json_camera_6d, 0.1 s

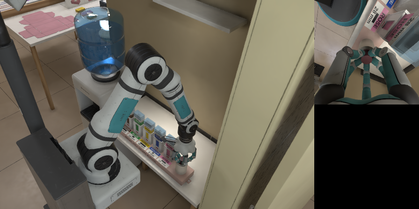R 122 261 1282, -3 74 67, 92 -25 31, 23, tips 0 -20 146, 19 -6 146, 11 16 147, -11 15 146, -19 -6 146. Base. Camera 1185, 3 -74 -68
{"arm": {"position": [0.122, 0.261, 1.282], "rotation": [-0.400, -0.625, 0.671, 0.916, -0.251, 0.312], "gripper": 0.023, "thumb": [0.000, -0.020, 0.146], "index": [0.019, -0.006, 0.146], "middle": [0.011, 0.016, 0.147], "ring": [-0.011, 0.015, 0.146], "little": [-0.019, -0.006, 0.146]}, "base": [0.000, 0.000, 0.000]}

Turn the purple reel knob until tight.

{"arm": {"position": [0.121, 0.260, 1.281], "rotation": [0.043, -0.676, 0.736, 0.998, 0.055, -0.008], "gripper": 0.008, "thumb": [0.000, -0.006, 0.138], "index": [-0.001, 0.001, 0.134], "middle": [-0.003, -0.004, 0.132], "ring": [0.002, -0.004, 0.132], "little": [0.003, 0.000, 0.133]}, "base": [0.000, 0.000, 0.000]}
